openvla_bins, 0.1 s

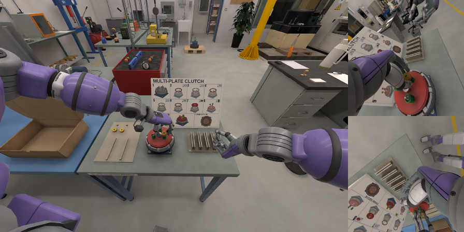R 186 91 501, -38 -38 85, -3 92 40, 14, tips 14 23 124, 24 50 125, 7 52 125, -10 43 56. L -48 83 562, 0 71 70, -92 28 -29, 28, tips 15 -25 124, 24 -68 125, 7 -69 125, -10 -40 66. Base. Head 14 45. Camera 1438, 0 -71 -70

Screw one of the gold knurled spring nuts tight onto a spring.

128 128 128 128 128 128 36 128 128 128 128 128 128 128 128 128 128 128 128 128 128 128 128 115 116 75 128 128 128 128 128 128 128 128 128 128 128 128 128 128 128 128 128
